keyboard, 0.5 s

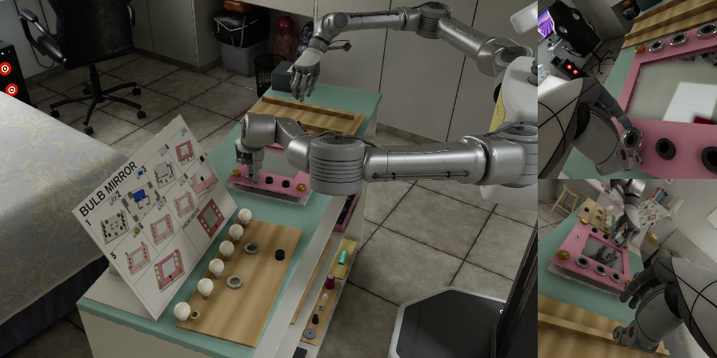R 112 793 1568, -11 98 -13, -61 -17 -77, 36, tips 14 25 134, 26 77 136, 6 76 135, -11 44 71. L -50 864 1228, 0 100 0, 32 0 -95, 23, tips 14 -20 134, 17 -72 136, 7 -47 73, -11 -45 65. Base. Camera 1740, 0 59 81, 100 1 0

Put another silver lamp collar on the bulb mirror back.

L> a1 r33 s10 q5 z14 thumb -1 9 0 index 0 -15 0 middle 0 0 2 ring 0 1 4
